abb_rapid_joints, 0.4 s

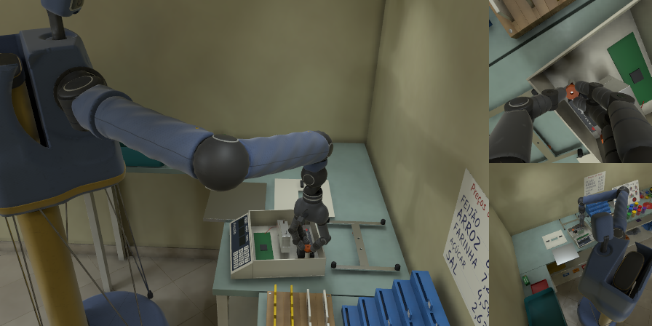R joints 103 74 -120 105 -73 -1 2, 626 -602 87, 0 0 -100, -46 89 0, 12, tips 0 -18 176, 15 16 177, -15 15 177. Torso joints 748. Base. Camera -79 -1553 1048, 39 78 -49, 89 -45 -1
MoveAbsJ [103.3,74.3,-119.7,104.9,-72.6,-1.2,1.9], vmax, fine, tool0;
g_MoveTo 11.6;
Set_thumb [0.0,-18.2,175.6];
Set_index [15.2,16.4,176.7];
Set_middle [-15.2,15.4,177.0];
Set_torso [747.9];
Set_base [0.0,0.0,0.0];

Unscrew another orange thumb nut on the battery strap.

MoveAbsJ [104.9,74.2,-121.8,105.2,-71.8,-1.4,-43.5], vmax, fine, tool0;
g_MoveTo 0.2;
Set_thumb [0.0,-10.1,172.7];
Set_index [15.2,11.1,174.8];
Set_middle [-15.2,9.4,175.1];
